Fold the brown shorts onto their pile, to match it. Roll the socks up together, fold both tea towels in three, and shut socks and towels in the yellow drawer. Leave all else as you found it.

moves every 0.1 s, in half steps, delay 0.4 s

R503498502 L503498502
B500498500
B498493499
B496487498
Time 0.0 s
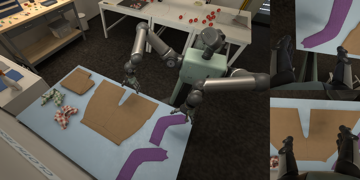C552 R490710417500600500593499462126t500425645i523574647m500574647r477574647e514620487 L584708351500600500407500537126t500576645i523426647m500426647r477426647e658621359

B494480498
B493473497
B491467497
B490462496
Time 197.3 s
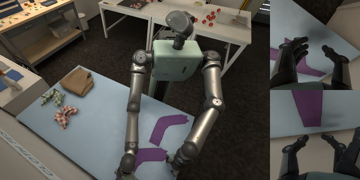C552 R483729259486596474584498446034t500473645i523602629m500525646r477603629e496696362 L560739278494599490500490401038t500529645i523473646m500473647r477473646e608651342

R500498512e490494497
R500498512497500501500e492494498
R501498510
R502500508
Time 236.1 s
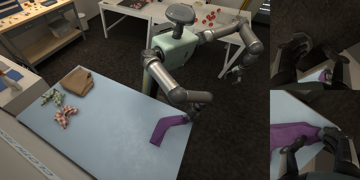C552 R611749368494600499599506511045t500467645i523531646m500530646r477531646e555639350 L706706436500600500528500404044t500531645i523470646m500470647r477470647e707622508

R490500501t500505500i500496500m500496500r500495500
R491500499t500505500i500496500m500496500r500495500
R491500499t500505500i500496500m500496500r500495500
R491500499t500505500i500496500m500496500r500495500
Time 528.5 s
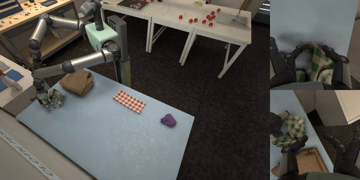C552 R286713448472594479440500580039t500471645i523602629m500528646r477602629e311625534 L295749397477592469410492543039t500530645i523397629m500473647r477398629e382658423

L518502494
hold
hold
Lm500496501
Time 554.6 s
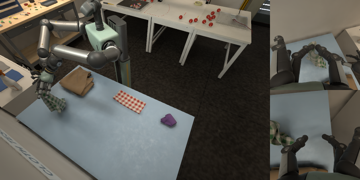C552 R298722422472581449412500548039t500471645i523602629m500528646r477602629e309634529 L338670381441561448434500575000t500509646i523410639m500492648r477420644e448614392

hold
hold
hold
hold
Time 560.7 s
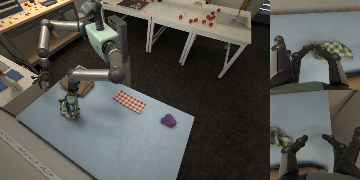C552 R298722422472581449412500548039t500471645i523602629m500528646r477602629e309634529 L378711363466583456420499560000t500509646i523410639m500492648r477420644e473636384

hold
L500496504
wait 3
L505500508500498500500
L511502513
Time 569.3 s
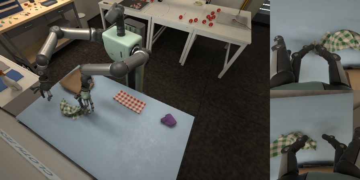C552 R321713393480589460411501545039t500471645i523602629m500528646r477602629e346632495 L398718376474584453413500549000t500509646i523410639m500492648r477420644e478626386

R458498535500504500500 L456498523499504502500 B495513511
R462498533500504500500 L459498522499506502500 B495512511
R464496532500506500500 L462498521500506500500 B495511511
R466496529 L463498519500504500500 B495510511
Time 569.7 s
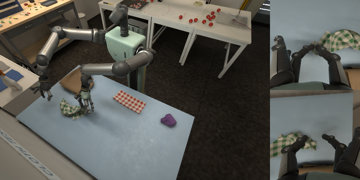C552 R321713393480590461411500546039t500471645i523602629m500528646r477602629e351632494 L398718376474585454412500548000t500509646i523410639m500492648r477420644e480628389

R466498529500504500500 L465498519500504500500 B496510510
R470498526500504500500 L466498517 B496510509
R474498524 L471498513499504502500 B496509508
R476498521499502502500 L476498513 B497508507
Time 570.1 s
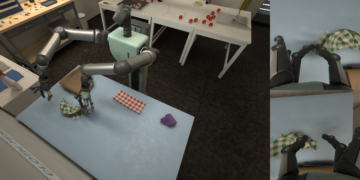C552 R321713393480590461411500546039t500471645i523602629m500528646r477602629e354632493 L398718376474585454413500549000t500509646i523410639m500492648r477420644e481629393

R479496520499504502500 L477498514500502500500 B497507506
R480498518 L478498513500502500500 B497506506
R484498516500502500500 L482498510 B498505506
R487496513 L486498508500502500500 B499505504
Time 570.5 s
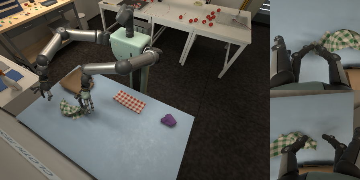C552 R321713393480589460411500546039t500471645i523602629m500528646r477602629e357633493 L398718376474584453413500549000t500509646i523410639m500492648r477420644e483631396

R489498510502502501500 L490498505 B499504503
R492498509 L492498505 B498503503
R499498506 L497498505499502502500
R499496506 L499498506 B499501501
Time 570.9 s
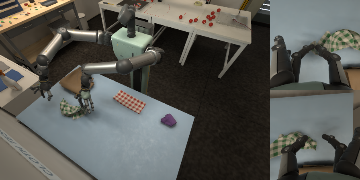C552 R321713393480589460411500546039t500471645i523602629m500528646r477602629e359634492 L398718376474585453413500549000t500509646i523410639m500492648r477420644e484632398

hold
R502498501 L503498499
hold
hold
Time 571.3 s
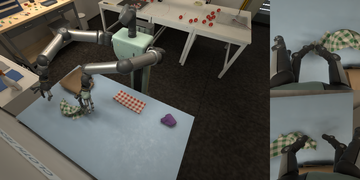C552 R321713393480590461411500546039t500471645i523602629m500528646r477602629e360634492 L398718377474584453413500549000t500509646i523410639m500492648r477420644e484632399

hold
R512498491500496500500t500503500m500498500 L505498503
R524500479503494499500t500505500m500495500 L505498503
R536504468505490499500t500505500 L506496506500498500500
R542508462505488499500t500505500m500495500 L508496507
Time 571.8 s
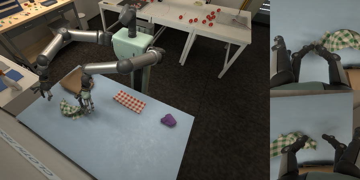C552 R321713393480590461411500546039t500471645i523602629m500528646r477602629e360634492 L398718377474584453413500549000t500509646i523410639m500492648r477420644e485632399

R544510461505488499500t500501500m500498500 L508498507500498500500
R545510464505486499500t500506499i500498502m500492498r500498502 L508498507
R544512466505486499500t500502500i500501500m500498500r500501500 L507496509500498500500
R545514469505488499500t500505499i500499501m500494499r500499501 L507496509
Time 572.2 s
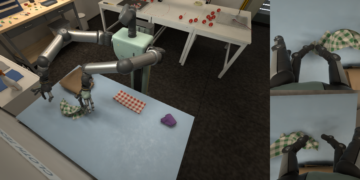C552 R328715387483591462408499539030t500475645i523602629m500523646r477602629e363634485 L398718378474584453412500548000t500509646i523410639m500492648r477420644e484632399

R545516469505488499500t500500501i500500499m500502501r500500499 L508498510500498500500
R545518471504486498500t500499500 L508498510
R543518475504486498500i500504497r500502498 L507496509500498500500
R542520476505486499500t500499500i500504496r500504496 L507496509
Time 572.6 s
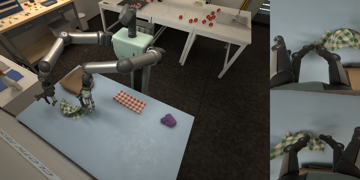C552 R336718380488593465405499531023t500478645i523603629m500519646r477602629e367634476 L399718379475584453412500547000t500509646i523410639m500492648r477420644e484631399

R543522475505486499500r500504496 L507496509502498501500
R542520476505488499500i500501499 L508496507502496501500
R545524480505488499500 L508498510
R544526485505488499500 L507498511500498500500
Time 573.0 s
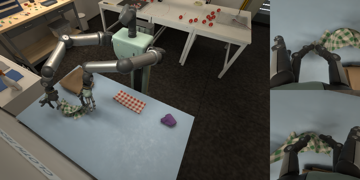C552 R346723373493594468402500520024t500478645i523601630m500520646r477599632e371636468 L400718381476584452411500546000t500509646i523410639m500492648r477420644e484631400

R540530487504486498500 L507496509
R542532488504486498500r500504496 L507496509500498500500
R543536491504488500500 L508498510500496500500
R542534493504488500500 L508498510
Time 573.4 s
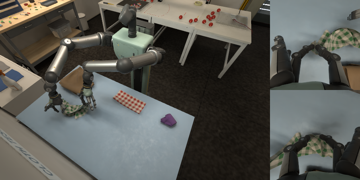C552 R355729368497596471401500511024t500478645i523603629m500520646r477599633e375639461 L401717382476585452410500544000t500509646i523410639m500492648r477420644e484631400

R535530496503490499500r500504496 L507496509
R524518498503494499500 L506496506500498500500
R515508502
R506500501500498500500r500504496
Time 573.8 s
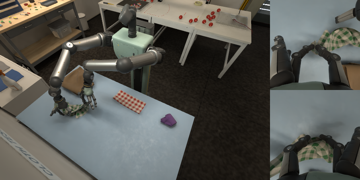C552 R363736366500597474400501502024t500478645i523603629m500520646r477598633e379643456 L402717384477585452409500542000t500509646i523410639m500492648r477420644e484630400

L502498501
hold
hold
Rr500504496
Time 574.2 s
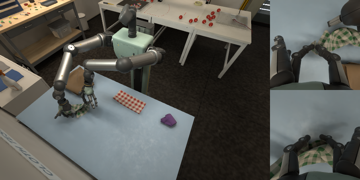C552 R367740366502597476400502498024t500478645i523602629m500520646r477598633e380644455 L403717385478585452409500542000t500509646i523410639m500492648r477420644e484630401

L504498500
R504496500 L507498500
hold
Rr500504496 L504498500
R503498502
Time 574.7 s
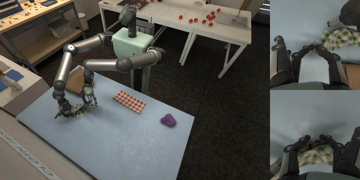C552 R367740366502597476400502497024t500478645i523602629m500520646r477598633e380644455 L403717385478585452409500542000t500509646i523410639m500492648r477420644e484630401

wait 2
R510500506500494500500r500505495
R519504511503488499500t500504499i500499501m500495499r500504496
R521504512503486499500t500501500i500501500m500499500r500505495
R523504512503486499500t500503499i500499500m500496499r500505496
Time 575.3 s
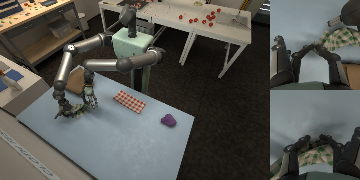C552 R367739365502597476400502497024t500478645i523602629m500520646r477597634e380644455 L403717385478585452409500542000t500509646i523410639m500492648r477420644e484630400

R521504512503486499500t500507498i500497503m500490497r500502498
R521504512503486499500t500500501i500501499m500501501r500504496
R521504512503488499500r500504496
R521506512503488499500t500497501i500503497r500503498
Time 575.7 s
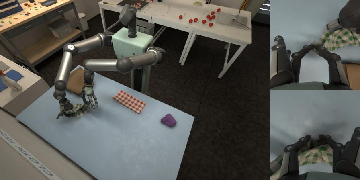C552 R370741367505597477401502489021t500479644i523603629m500518646r477598633e380643455 L403717385478585452409500542000t500509646i523410639m500492648r477420644e484630400

R515510509i500502498r500505496
R508514507i500502498m500501500
R505518508500498500500i500503497
R505518508
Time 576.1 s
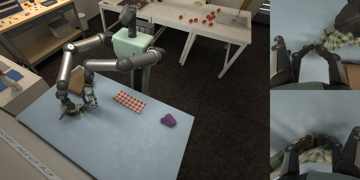C552 R375742370508598480403503478019t500481645i523601630m500518647r477599633e379643456 L403717385478585452409500542000t500509646i523410639m500492648r477420644e484630400

R504518509500500500500
R503516507
R502508504
hold
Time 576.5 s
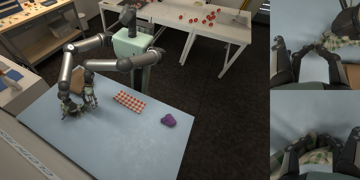C552 R376746371508598481403503476021t500480645i523601631m500519647r477601630e379645456 L403717385478585452409500542000t500509646i523410639m500492648r477420644e484630400

hold
hold
R503500502
R503502502
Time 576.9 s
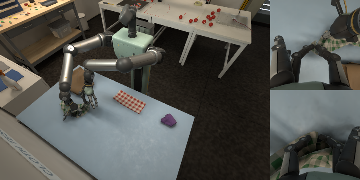C552 R376749372508598481403503476021t500480645i523600631m500519647r477601630e378646456 L403717385478585452409500542000t500509646i523410639m500492648r477420644e484630400

R503502502
R502502501
R502504501
R503502502
hold
R503502502
Rm500501501
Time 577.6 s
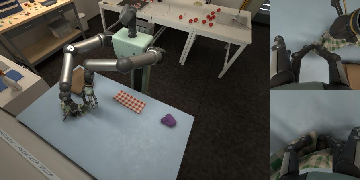C552 R376749372508598480403503477020t500480645i523600631m500518646r477601630e378646456 L403717385478585452409500542000t500509646i523410639m500492648r477420644e484630400

Rm500502501
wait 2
Rt500503500i500502498m500498501
Rt500505500m500496500
hold
Rt500505500m500495500
Rt500505500
Rm500496500
R503504502t500505500m500496500
Rt500505500m500496500
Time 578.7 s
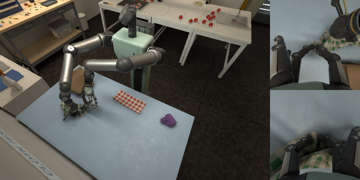C552 R376749372508598480403503477012t500484645i523600632m500514646r477601630e378646456 L403717385478585452409500542000t500509646i523410639m500492648r477420644e484630400

Rm500496500
R501502503t500505500m500496500
Rt500505500m500496500
Rt500505500m500495500
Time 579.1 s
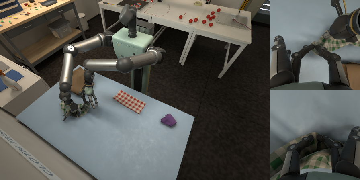C552 R376749372508598480403503476005t500488645i523600632m500511646r477601630e378647456 L403717385478585452409500542000t500509646i523410639m500492648r477420644e484630400

Rt500506500m500494500
Rt500505498m500495498
Rt500511495i500501499m500486494r500499501
R501504503t500516492i500497502m500479489r500496504
Rt500517492i500494505m500477488r500492506
